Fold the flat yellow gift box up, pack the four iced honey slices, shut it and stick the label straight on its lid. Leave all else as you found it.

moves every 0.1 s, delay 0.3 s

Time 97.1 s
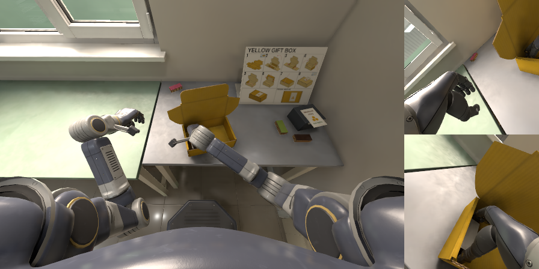C558 R491653338500600500477500597096t515490624i521602625m504603625r488604622l472603603e562626273 L432630343503599516482517403031t514476624i521430625m504429625r487429622l472427609e445631254 E500558

R535474501
R547488503500501500500
R552498504
R553502505
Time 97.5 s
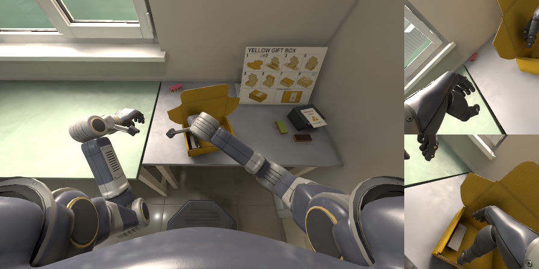C558 R495635337500600500477500597096t515490624i521602625m504603625r488604622l472601604e564622281 L432630343503599516482517403031t514476624i521430625m504429625r487429622l472427609e445631254 E500558

R553503505500501499500
R553503505e509505474
R553502505500501500500
R553502507500502500500
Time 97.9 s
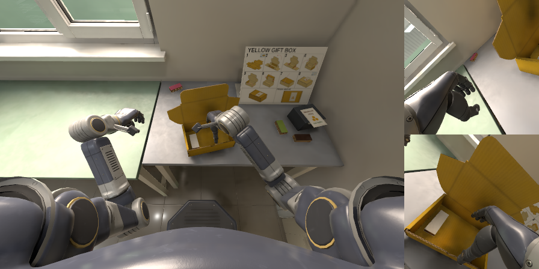C558 R517632339499600500478500598096t515490624i521602625m504603625r488604622l472602604e570626270 L432630343503599517482517403031t514476624i521430625m504429625r487429622l472427609e444631255 E500558

R553502508
R552501510500502500500
R552501511500503500500
R551501513500503499500e518494503
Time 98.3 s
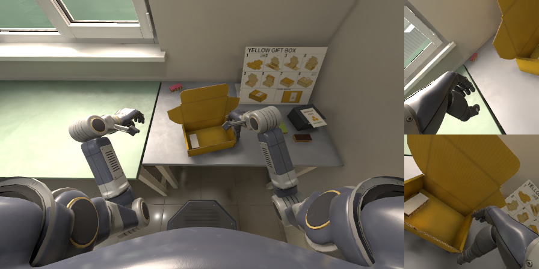C558 R540634341499600500480500598096t515490624i521602625m504603625r488604622l472602604e573628259 L432630343503599517482517403031t514476624i521430625m504429625r487429622l472427609e444631255 E500558

R551500514500502499500
R551500514500502500500
R551500514500503500500
R551500514500503500500
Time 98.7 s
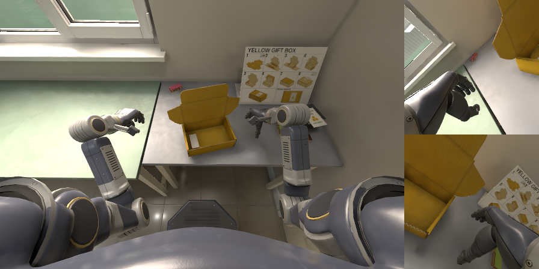C558 R563635346499600500483500599096t515490624i521602625m504603625r488604622l472602604e578627258 L432630343503599516482517403031t514476624i521430625m504429625r487429622l472427609e444631254 E500558

R551501514501503500500
R549505514501503499500
R545511513500503499500e516489506
R534523509e509494501
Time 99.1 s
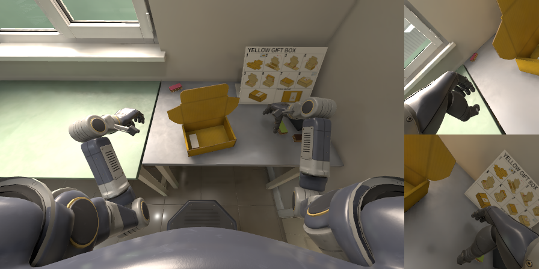C558 R586635353499600499487501599096t515490624i521602625m504603625r488604622l472602604e586622261 L432630343503599517482517403031t514476624i521430625m504429625r487429622l472427609e444631254 E500558

R522533505501502500500e499501497
R509531502
R501522500
R498511499
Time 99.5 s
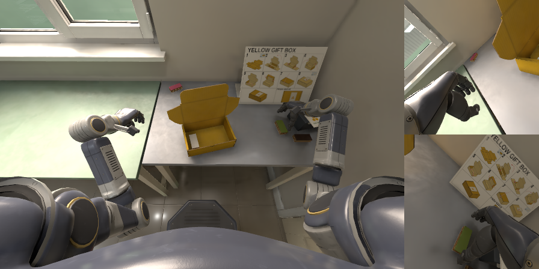C558 R606641358499600499490501600096t515490624i521602625m504603625r488604622l472602604e592618264 L432630343503599517482517403031t514476624i521430625m504429625r487429622l472427609e444631254 E500558

hold
hold
hold
hold
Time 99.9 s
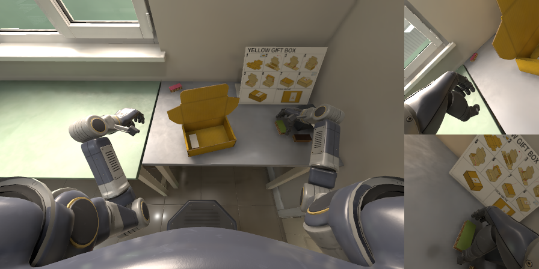C558 R608651359499600500492500600096t515490624i521602625m504603625r488604622l472602604e590620262 L432630343503599516482517403031t514476624i521430625m504429625r487429622l472427609e444631254 E500558

hold
hold
R498499500
hold
R499499499
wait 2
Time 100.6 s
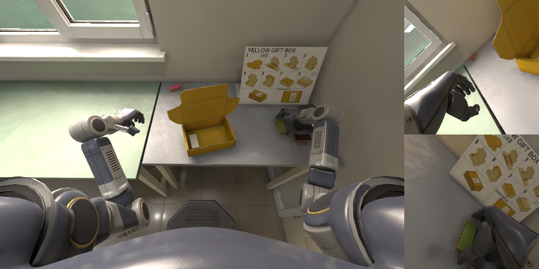C558 R608651359499600500492500600096t515490624i521602625m504603625r488604622l472602604e590620262 L432630343503599516482517403031t514476624i521430625m504429625r487429622l472427609e444631254 E500558

R501505499t500510501i500492500m500492500r500493499l500497502
R502511499499500499500t500513501i500489500m500488500r500490499l500494503
R501513499t500507501i500494500m500500499r500494500l500495502
R500511499t500504500i500501500m500501500r500495500l500495502
R499506499t500507501i500499501m500500501
Rt501510501i500496501m500496501l500498501
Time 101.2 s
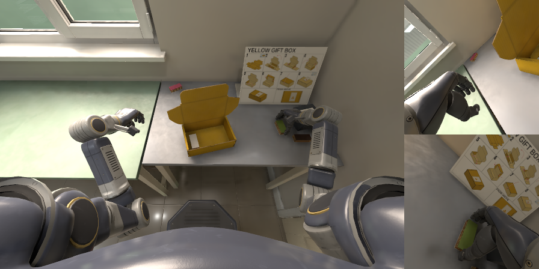C558 R608654359500600500492500600081t515499625i521594626m504596625r488597621l472599605e590620262 L432630343503599517482517403031t514476624i521430625m504429625r487429622l472427609e444631254 E500558

Rm500497500
R500499499i500495500r500498500l500499501
R500496499t500507500
R500492499t500507500m500498500r500497500
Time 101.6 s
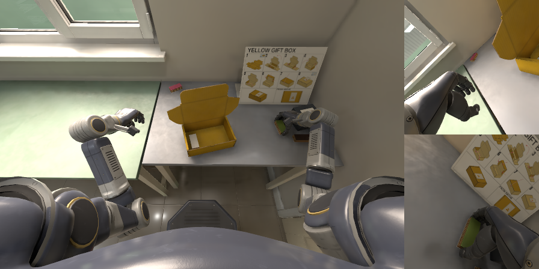C558 R608657359500600499492501600077t515503625i521594626m504595626r488593621l472594607e589621262 L432630343503599517482517403031t514476624i521430625m504429625r487429622l472427609e444631254 E500558

R500484499t500507500l500499501
R500475499t500508500i499495501m500497500l500498501
R498465499i499494501m500497500r500498500
R494459498i500494500r500497500
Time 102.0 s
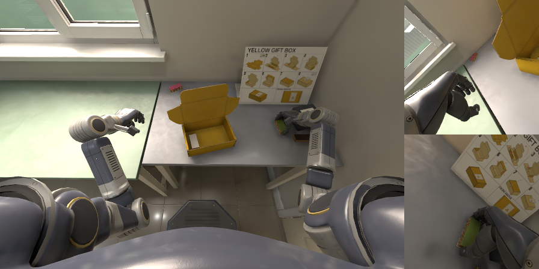C558 R608655359500600499492501600075t515504625i521593626m504594625r488591621l472593608e589620262 L432630343503599516482517403031t514476624i521430625m504429625r487429622l472427609e444631254 E500558

R482461494500499500500
R469469490500498500500t500508500m500498500e501500499
R457483486500497500500m500497500r500498500l500499500
R451494484500497500500t500508500i500495501
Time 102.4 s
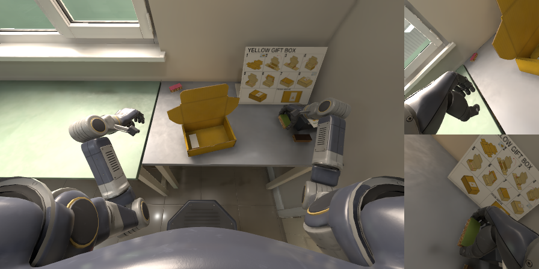C558 R607641359500600500492501600072t515505625i521592626m504593626r488590621l472591609e592618264 L432630343503599517482517403031t514476624i521430625m504429625r487429622l472427609e444631254 E500558

R448500484500497501500t500508499i500494500r500498500l500498500
R448501484500497501500r500498500
R448501484500497500500t499509500i499494500m500497500r500498500
R449500484499497500500t500507500m500496500l500498500e485508494
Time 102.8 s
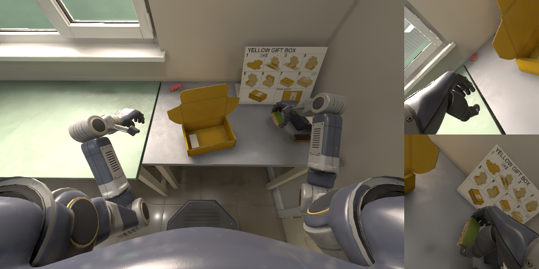C558 R590633354501600500488500599070t515507625i521591626m504592626r488589621l473590609e588621262 L432630343503599516482517403031t514476624i521430625m504429625r487429622l472427609e444631254 E500558

R448500485499497500500t500504500i500496500m500497500e487506496
R448501485500497500500t500502500i500497500m500498500e486506497
R448501487500497501500t500502500i500498500m500500499
R448500489t500501500i500499500
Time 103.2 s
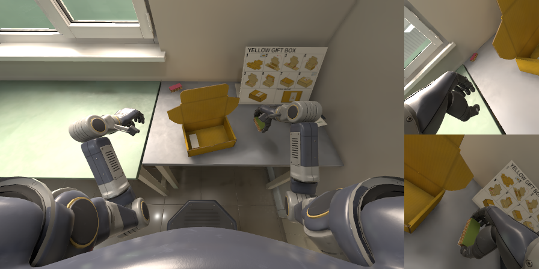C558 R567634347500600500484500599068t514507625i521590626m504590626r487588621l473588609e580626259 L432630343503599516482517403031t514476624i521430625m504429625r487429622l472427609e444631254 E500558

R447499491500498500500t500501500
R447500493500498500500i499500500
R447500495500498500500t501500500
R447500496i500501500
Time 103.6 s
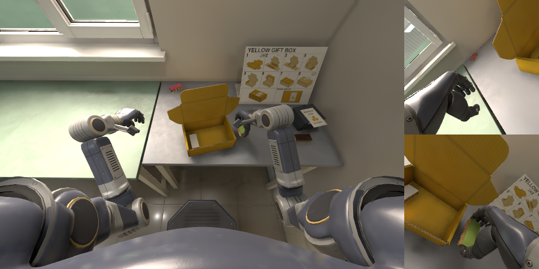C558 R544634342500600500480500598069t514506625i521589625m504590625r487587621l473587609e574628259 L432630343503599516482517403031t514476624i521430625m504429625r487429622l472427609e444631255 E500558

R447499496500499501500i501500500e494490532
R449499496500498501500t499500500
R460499496i500499500
R472499497
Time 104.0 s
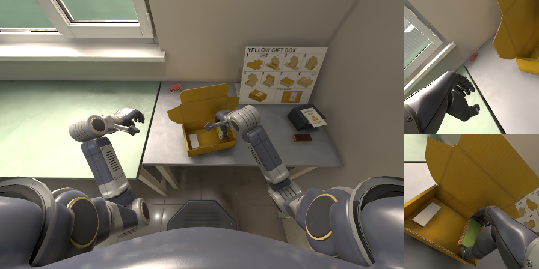C558 R520634340501600500478501598071t515505624i521590625m504590625r487587621l473587609e571626268 L432630343503599517482517403031t514476624i521430625m504429625r487429622l472427609e444631255 E500558

R487499498t500501500
R497499499
hold
hold
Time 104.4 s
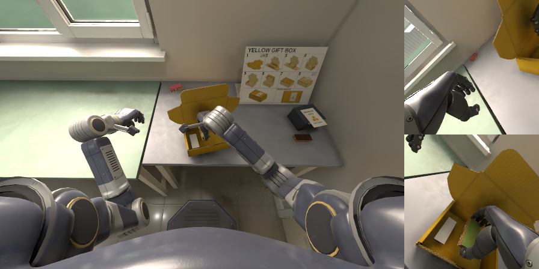C558 R502634339500600499476501597071t514504624i521590625m504590625r487587621l473587609e567622279 L432630343503599516482517403031t514476624i521430625m504429625r487429622l472427609e445631254 E500558

hold
hold
R501500499
R502500499
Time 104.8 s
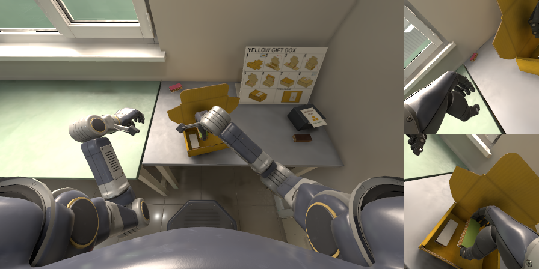C558 R501634339500600499476500597072t514504624i521590625m504590625r487587621l473587609e566622280 L432630343503599516482517403031t514476624i521430625m504429625r487429622l472427609e445631254 E500558

hold
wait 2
R500512500
R499526502
R499535501501501500500
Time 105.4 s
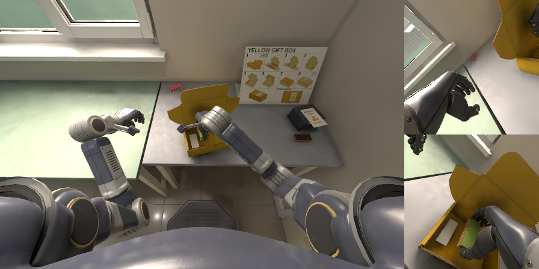C558 R502634339500600500476500597072t514504624i521590625m504590625r487587621l473587609e566622279 L432630343503599516482517403031t514476624i521430625m504429625r487429622l472427609e445631254 E500558

R500537499
R501532499e501506483
R500524499
R500515499
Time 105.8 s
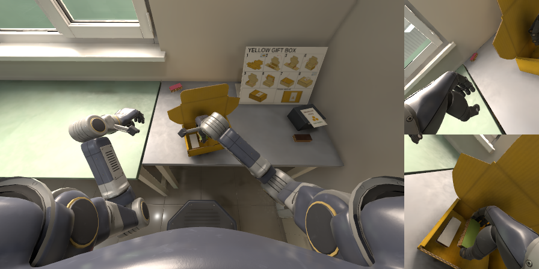C558 R501644340500600500477500597072t514503624i521590625m504591625r487587621l473587609e566625273 L432630343503599516482517403031t514476624i521430625m504429625r487429622l472427609e445631254 E500558

R500507499
R501502499
R501500499
hold
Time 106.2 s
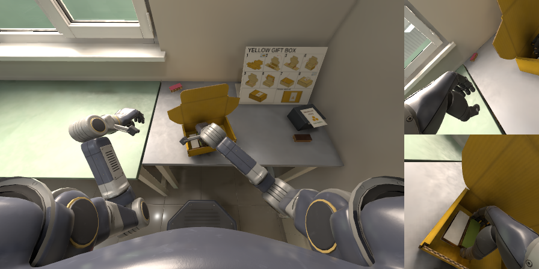C558 R501655340500600500477500597072t514503624i521590625m504591625r487587621l473587609e566627267 L432630343503599516482517403031t514476624i521430625m504429625r487429622l472427609e445631254 E500558

hold
Rt500501500
Rt499500500i500499500
Rt500498500i500502500m500502500r500502500l500502500
Rt500497500i500503500m500503500r500503500l501501500
Rt500496500i500505500m500505500r500505500l500504500
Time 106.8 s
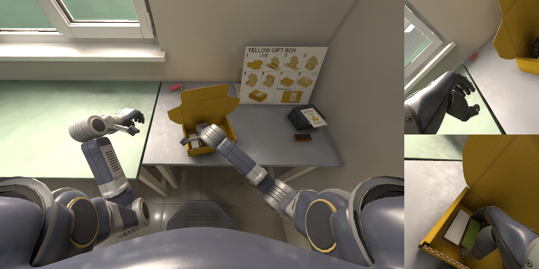C558 R501656340500600500477500597072t515503624i521590625m504591625r487587621l473587609e566628267 L432630343503599516482517403031t514476624i521430625m504429625r487429622l472427609e445631254 E500558

Rt500492500i500508500m500508500r500511500l500510497
Rt501491500i500509500m500509500r500510500l499513495
Rr500508500
Rr500505500
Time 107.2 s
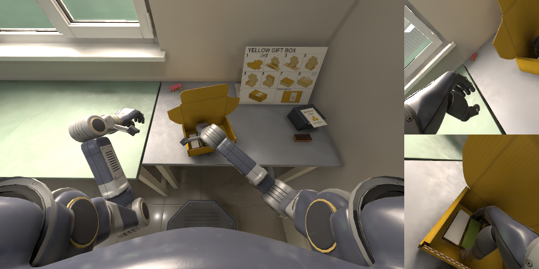C558 R501656340500600500477500597081t514499624i521595625m504595625r487591621l473591609e566628267 L432630343503599516482517403031t514476624i521430625m504429625r487429622l472427609e445631255 E500558

hold
R500499499
R500498499
R500490499
R501478498
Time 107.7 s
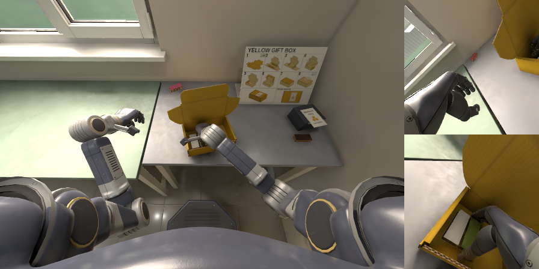C558 R501656340500600500477500597096t515491624i521603625m504602625r487602622l472602604e566628267 L432630343503599516482517403031t514476624i521430625m504429625r487429622l472427609e445631255 E500558

R501465498
R501454497
R511455496500502501500
R528467496499507502500e508497503
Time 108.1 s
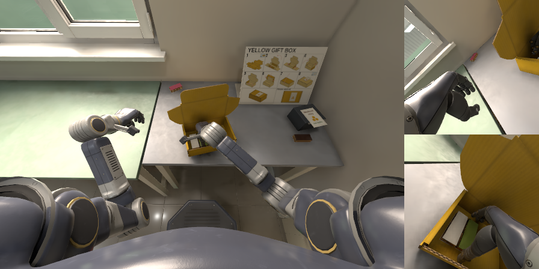C558 R501651340500600500477500597096t515491624i521603625m504602625r487603622l472602604e566627269 L432630343503599516482517403031t514476624i521430625m504429625r487429622l472427609e445631254 E500558

R543482497499511504500e511505483
R552494497500514505500e507511466
R555501497500515505500e501513458
R554503497500514506500
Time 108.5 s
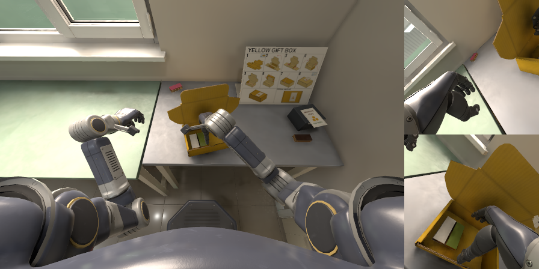C558 R507634339498600500482499598096t515491624i521603625m504603625r487603622l472602604e568624275 L432630343503599516482517403031t514476624i521430625m504429625r487429622l472427609e445631254 E500558

R554503497500515505500
R554503498500516504500
R552502499500517503500
R550501500500518503500
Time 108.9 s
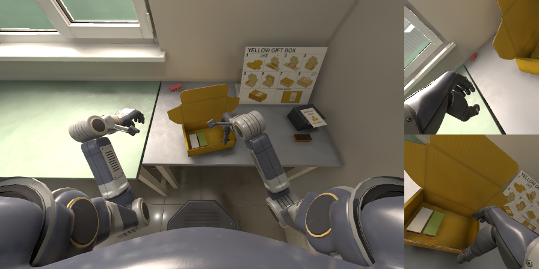C558 R530633338489599502503499600096t515491624i521603625m504603625r487603622l472602604e568630257 L432630343503599517482517403031t514476624i521430625m504429625r487429622l472427609e444631255 E500558

R546501501500518502500
R542501501500519500500
R540500501500519499500
R539499502500519500500
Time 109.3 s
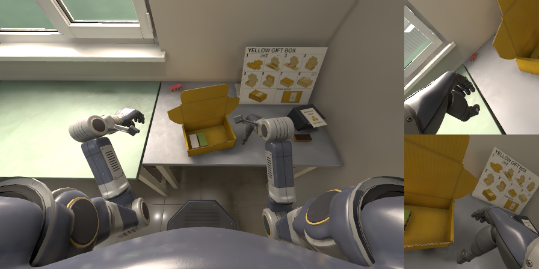C558 R553634337484599505529499596096t515491624i521603625m504603625r487603622l472602604e562631248 L432630343503599516482517403031t514476624i521430625m504429625r487429622l472427609e445631255 E500558

R539500502500519500500
R538500502500518500500e513498507
R538499502500518500500
R539500502500519499500
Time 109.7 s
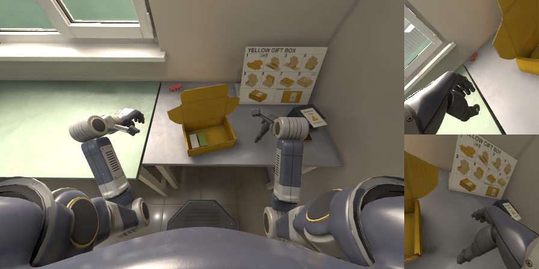C558 R571634338485598510555500583096t515491624i521603625m504603625r487603622l472602604e563631249 L432630343503599517482517403031t514476624i521430625m504429625r487429622l472427609e445631255 E500558

R538500502500519499500
R537499503500518500500
R538499503500518500500
R538500502500519499500
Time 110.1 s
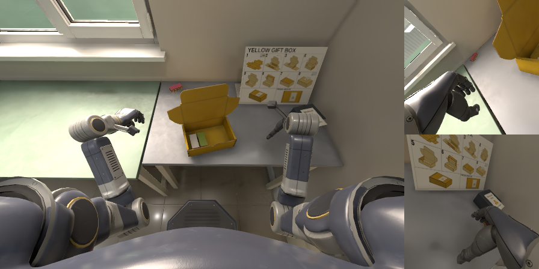C558 R588634339489598513577500564096t515491624i521603625m504603625r487603622l472602604e568630252 L432630343503599517482517403031t514476624i521430625m504429625r487429622l472427609e444631255 E500558

R538500502500519499500
R537499502500518500500e517491513
R537502502500518500500e517491512
R538507502500519499500
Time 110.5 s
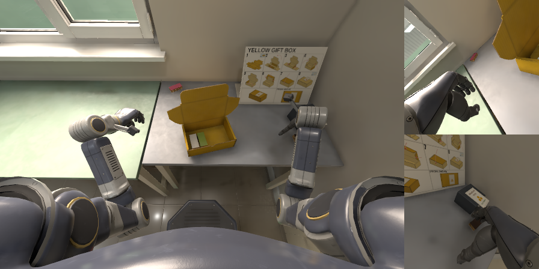C558 R606634341493598516592500540096t515491624i521603625m504603625r487603622l472602604e574628257 L432630343503599517482517403031t514476624i521430625m504429625r487429622l472427609e444631255 E500558

R533517502500517499500
R525529502501513500500
R516533500501508500500
R506527499
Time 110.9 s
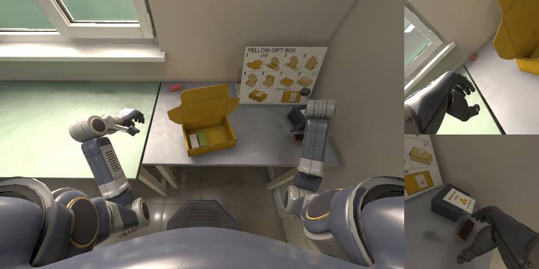C558 R623636342498599517599500512096t515491624i521603625m504603625r487603622l472602604e581624263 L432630343503599517482517403031t514476624i521430625m504429625r487429622l472427609e444631254 E500558

R501516499
R499506499
hold
R499499499
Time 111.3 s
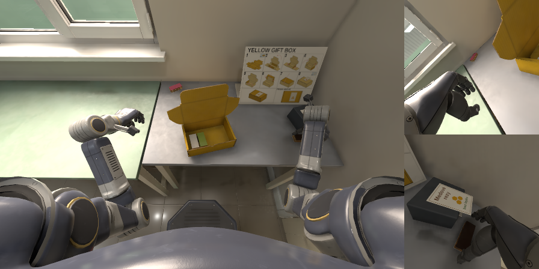C558 R631649342500598518600500499096t515491624i521603625m504603625r487603622l472602604e580625263 L432630343503599516482517403031t514476624i521430625m504429625r487429622l472427609e444631254 E500558

hold
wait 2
R499499499
hold
hold
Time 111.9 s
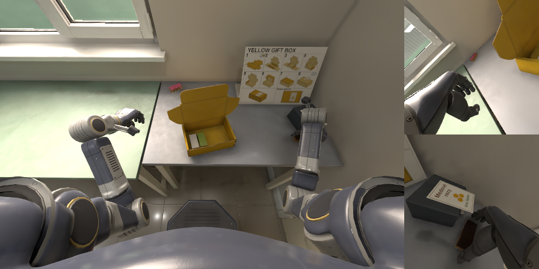C558 R630651342500598518600500499096t515491624i521603625m504603625r487603622l472602604e579625262 L432630343503599516482517403031t514476624i521430625m504429625r487429622l472427609e444631254 E500558

hold
R502506500t500509500i500493500m500490500r500491500l500494503
R503513500500499499500t500512500i500490500m500488500r500488500l500491504
R502514499i500490500m500494501r500495500
R501511499500500500500i500497500r500496500l500498501
R500507499i500501500m500498500r500495500l501496502
